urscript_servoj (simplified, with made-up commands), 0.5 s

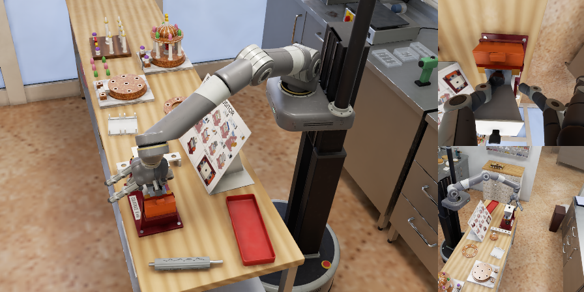R joints -49 62 -20 55 -28 89 0, 640 360 190, 7 -37 -93, 98 20 -1, 45, tips 0 -42 177, 30 125 157, 0 26 178, -30 124 158. Torso joints 897. Base. Camera 624 1539 1333, -14 -76 -64, -99 13 5
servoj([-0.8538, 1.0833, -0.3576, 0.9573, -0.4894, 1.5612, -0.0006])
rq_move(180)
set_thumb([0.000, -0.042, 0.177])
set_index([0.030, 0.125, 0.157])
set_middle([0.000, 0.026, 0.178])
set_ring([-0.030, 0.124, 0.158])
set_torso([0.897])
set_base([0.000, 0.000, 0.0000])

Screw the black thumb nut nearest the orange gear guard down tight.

servoj([-0.9114, 1.0640, -0.3483, 0.9858, -0.4901, 1.5478, 0.0404])
rq_move(200)
set_thumb([0.000, -0.025, 0.173])
set_middle([0.000, 0.030, 0.178])
set_base([0.000, 0.000, 0.0018])
